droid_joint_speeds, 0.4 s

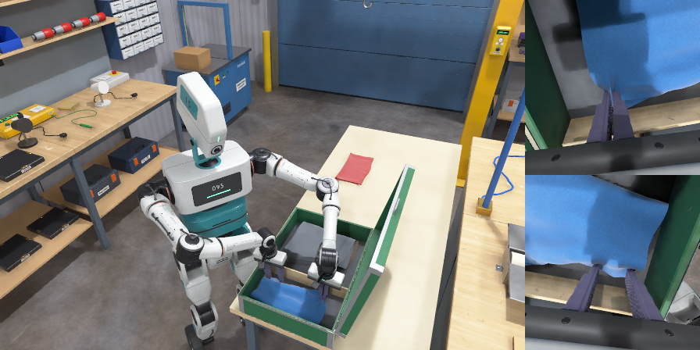R joints 84 -5 -108 88 -95 64 149, 345 133 38, -2 15 -99, -82 -57 -7, 46. L joints 81 34 -100 71 -91 82 -17, 518 254 38, -14 7 -99, -81 -58 7, 4. Torso joints 398. Base. Camera 1309 -383 1319, -74 37 -57, 47 88 -4

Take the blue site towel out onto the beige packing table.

[0.07, 0.04, 0.05, 0.12, 0.03, 0.05, 0.06, 0.64, 0.00, 0.00, 0.00, 0.00, 0.00, 0.00, 0.00, 0.98, 0.000, 0.000, 0.000, 0.000]
